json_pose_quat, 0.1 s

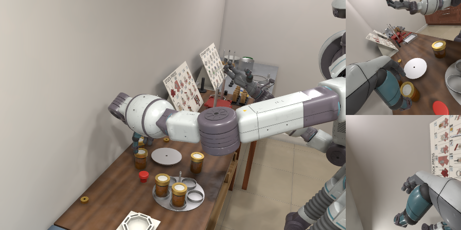R 497 -283 388, 24 66 71, 94 -35 1, 80, tips 21 7 153, 33 108 155, 9 108 155. L 796 178 116, 0 0 -100, 14 99 0, 70, tips 21 -13 153, 34 -104 154, 9 -104 154. Base. Camera 307 1305 862, 27 -86 -43, -94 -33 7
{"right": {"position": [0.497, -0.283, 0.388], "rotation": [0.525, -0.311, -0.221, -0.761], "gripper": 0.080, "thumb": [0.021, 0.007, 0.153], "index": [0.033, 0.108, 0.155], "middle": [0.009, 0.108, 0.155]}, "left": {"position": [0.796, 0.178, 0.116], "rotation": [0.002, -0.070, -0.998, 0.000], "gripper": 0.070, "thumb": [0.021, -0.013, 0.153], "index": [0.034, -0.104, 0.154], "middle": [0.009, -0.104, 0.154]}, "base": [0.000, 0.000, 0.000]}

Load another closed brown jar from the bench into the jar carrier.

{"right": {"index": [0.034, 0.108, 0.154], "middle": [0.009, 0.109, 0.155]}, "left": {"position": [0.796, 0.178, 0.112]}}
